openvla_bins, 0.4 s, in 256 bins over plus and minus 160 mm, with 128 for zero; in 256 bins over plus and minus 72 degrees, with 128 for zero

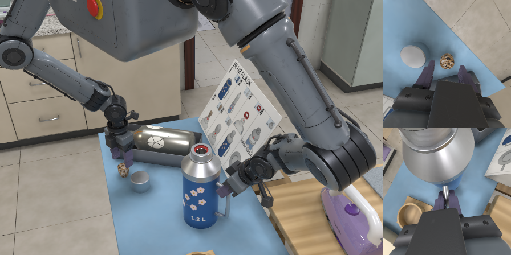R 92 179 1226, -45 45 77, 63 -45 64, 13. L -238 109 1479, 1 81 59, -74 -39 55, 58. Base. Camera 1030, -1 -81 -59

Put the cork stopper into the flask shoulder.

128 128 128 128 128 128 1 128 149 143 128 128 128 157 128 128 128
